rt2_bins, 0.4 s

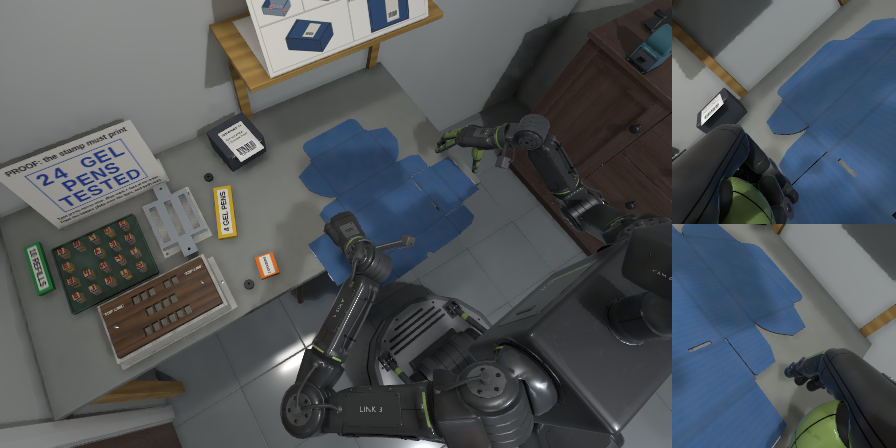R 472 -246 794, 3 4 -100, 94 35 4, 96, tips 15 -12 123, 21 106 124, 4 106 125, -13 107 122, -28 104 102. L 473 159 790, 20 -5 -98, -96 21 -21, 0, tips 21 -44 80, 17 -46 124, 6 -44 74, -10 -40 67, -22 -39 60. Base. Camera 223 429 1668, 29 -28 -91, -59 -81 6

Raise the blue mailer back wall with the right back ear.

0 173 93 137 135 101 214 0 128 128 128 128 128 128 128 128 128 128 128 128 128 128 128 66 79 126 129 131 67 255 128 128 128 128 128 128 128 128 128 128 128 128 128 128 128 128 128 128
